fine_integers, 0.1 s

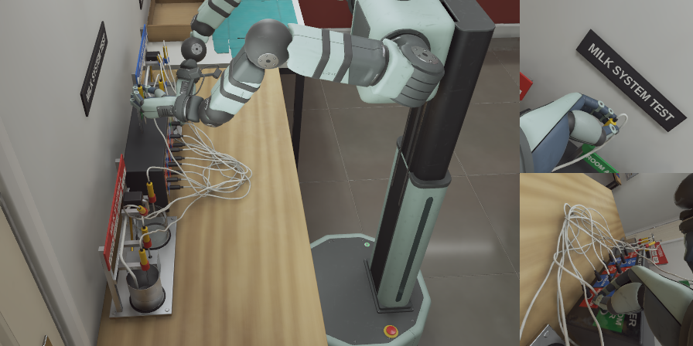R 566 -122 100, 32 0 -95, 0 100 0, 0, tips 16 33 105, 14 46 106, 6 37 58, -9 32 49. L 646 -5 290, 54 -84 1, -84 -53 9, 3, tips 13 -32 103, 21 -46 105, 5 -49 105, -9 -36 47. Base. Camera 437 1113 1039, -6 -73 -68, -100 7 1
56615,-12208,9975,-24,28135,2,0,1620,3334,10480,1364,4564,10551,566,3679,5819,-858,3193,4945,64568,-509,28982,16222,-7971,15550,317,1262,-3176,10347,2137,-4641,10514,528,-4866,10537,-876,-3569,4738,0,0,0

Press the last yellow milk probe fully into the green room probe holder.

57790,-12387,9946,97,27952,-72,0,1448,5061,9790,1532,3434,10123,564,3676,5884,-860,3184,4942,64656,-284,27129,16356,-7944,15398,0,1949,-7140,7551,1512,-2520,9339,358,-2586,9121,-873,-3573,4728,-5,3,1
